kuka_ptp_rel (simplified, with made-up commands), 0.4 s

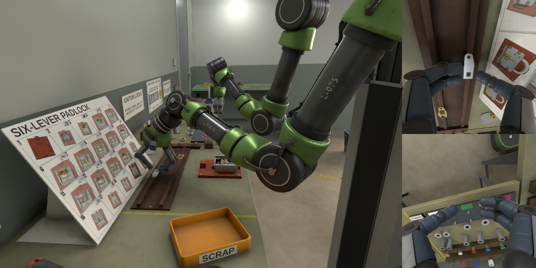R joints 47 9 121 -32 -101 -141, 331 -571 107, 0 0 -100, 17 98 0, 34, tips 0 -26 130, 12 25 131, -12 25 131. L joints -41 17 94 -30 -74 -141, 540 -97 26, 12 0 -99, 99 -1 12, 21, tips 0 20 129, 12 -18 131, -12 -18 131. Torso joints 612. Base. Camera 330 602 372, 8 -95 -30, -100 -8 -2

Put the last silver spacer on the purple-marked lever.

R: GRIP(33.8)
L: PTP_REL {A1 -0.04, A2 -0.32, A3 -0.81, A4 -0.21, A5 0.96, A6 0.63}
L: GRIP(20.7)
